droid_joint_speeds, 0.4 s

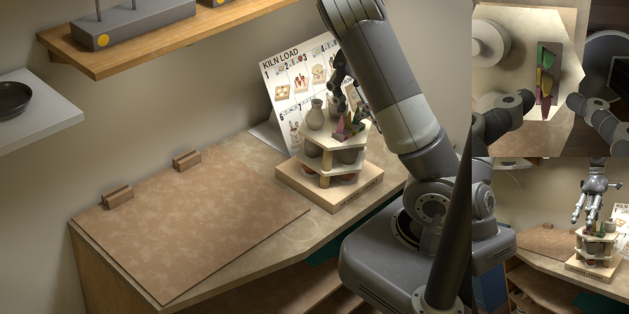R joints -25 32 -71 113 13 73 99, 454 -249 266, -3 0 -100, -100 1 3, 34, tips 0 -29 176, 30 119 162, 0 28 178, -30 123 158. Torso joints 857. Base. Camera -350 921 1163, 58 -55 -60, -69 -73 1

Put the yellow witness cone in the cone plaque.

[-0.78, -0.34, -0.43, 0.24, -0.31, 0.00, 0.43, 0.35, 0.000, -0.064, 0.001, 0.000, 0.001, -0.002, 0.000, 0.061, 0.000, 0.000, 0.000, 0.000, -0.002, 0.000, 0.000, 0.000]
